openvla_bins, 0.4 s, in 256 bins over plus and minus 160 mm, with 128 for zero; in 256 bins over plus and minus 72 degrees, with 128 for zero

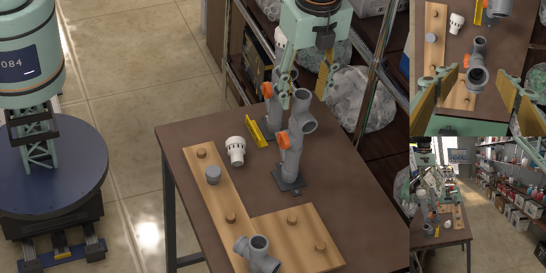R 216 -95 1497, -2 69 73, 95 -23 23, 76. Camera 1309, 2 -69 -72

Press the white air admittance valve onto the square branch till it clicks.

105 93 123 128 130 131 110
